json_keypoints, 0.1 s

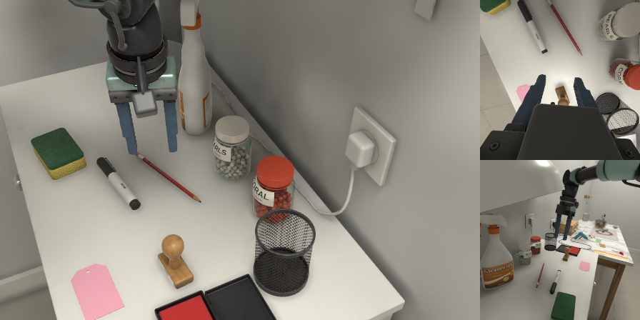R 427 -232 168, 11 6 -99, 42 -91 0, 44. Camera -54 -517 643, 70 23 -68, 32 -95 1
{"arm": {"points": [413.5, -238.5, 287.1, 413.8, -202.8, 168.2, 440.7, -260.9, 168.0]}}

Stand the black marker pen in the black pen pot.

{"arm": {"points": [416.1, -222.2, 259.2, 415.7, -184.4, 140.9, 450.8, -237.9, 141.1]}}
